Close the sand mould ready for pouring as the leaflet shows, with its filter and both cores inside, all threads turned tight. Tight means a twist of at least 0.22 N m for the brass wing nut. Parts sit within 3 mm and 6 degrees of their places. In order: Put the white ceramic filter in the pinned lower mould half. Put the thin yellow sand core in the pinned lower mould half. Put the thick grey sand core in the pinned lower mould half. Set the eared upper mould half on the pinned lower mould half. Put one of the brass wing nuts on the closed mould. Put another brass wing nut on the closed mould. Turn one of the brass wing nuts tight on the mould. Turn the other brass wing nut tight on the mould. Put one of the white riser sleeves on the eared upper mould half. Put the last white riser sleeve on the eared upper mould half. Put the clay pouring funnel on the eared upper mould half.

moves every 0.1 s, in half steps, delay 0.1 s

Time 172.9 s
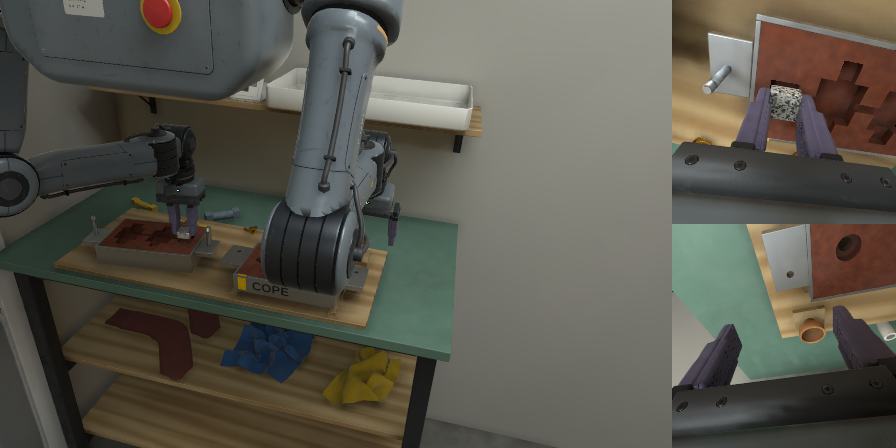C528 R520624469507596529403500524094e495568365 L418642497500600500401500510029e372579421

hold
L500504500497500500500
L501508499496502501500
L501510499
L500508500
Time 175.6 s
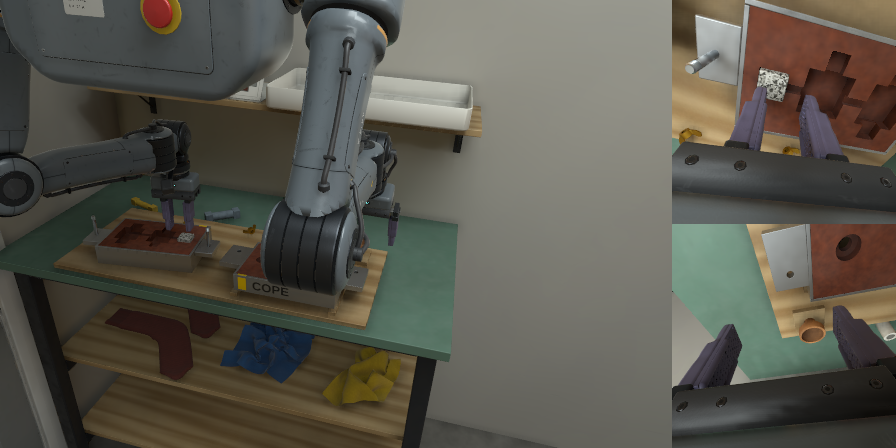C528 R520624468507596529403500524094e494568365 L411640501500600498400500500026e374580422

L426488561501464501500
L433502568501464501500
L449524574500464500500
L462542579500464500500
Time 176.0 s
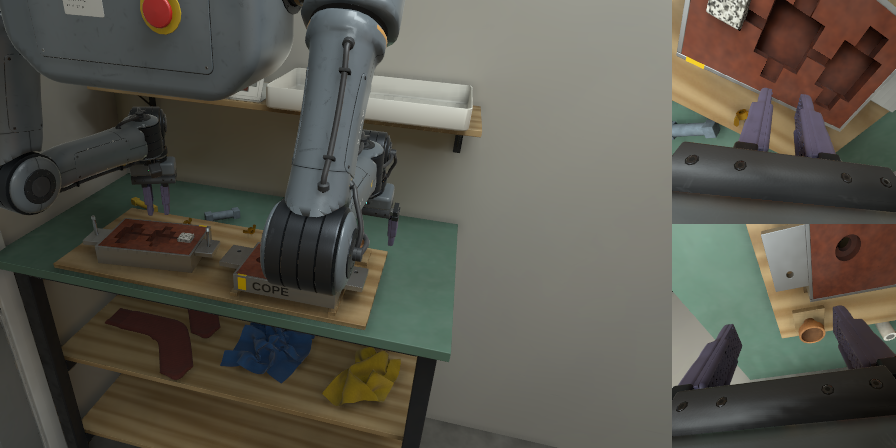C528 R520624468507595529403500524094e495568365 L395640517500600499405500470026e381582431

L471548582501464501500
L471548582501464501500
L463540583501464501500
L455528583501462501500
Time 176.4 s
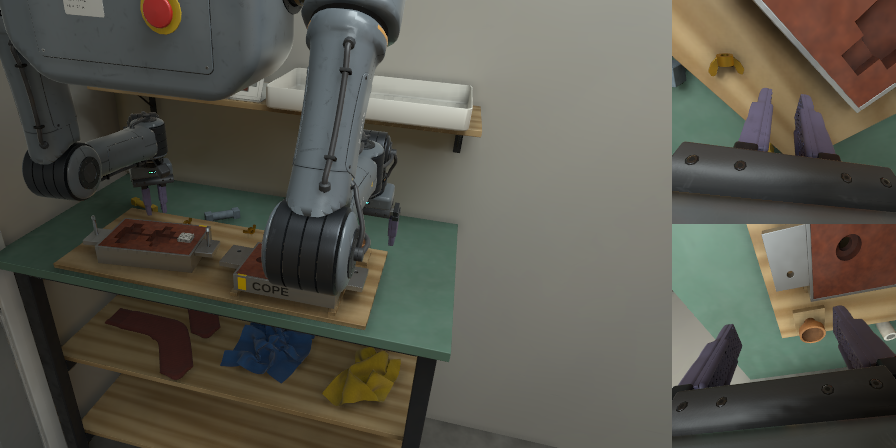C528 R520624468507595529403500524094e495568365 L389649533501600499415500448026e390582449

L448514581501464501500
L444504580501466501500
L445500573501468501500
L452500563501470501500
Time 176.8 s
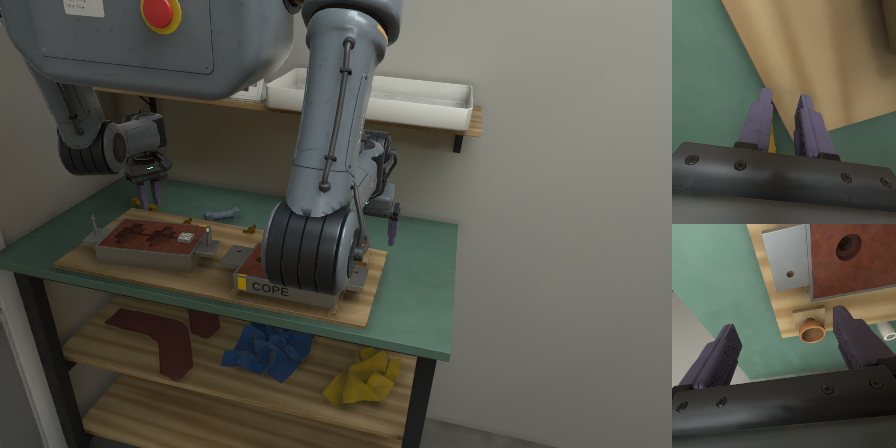C528 R520624469507595529403500524094e495568365 L378652551500600499432500427026e391578468

L463502550501476501500
L473504538503484500500
L486502520503492500500
hold
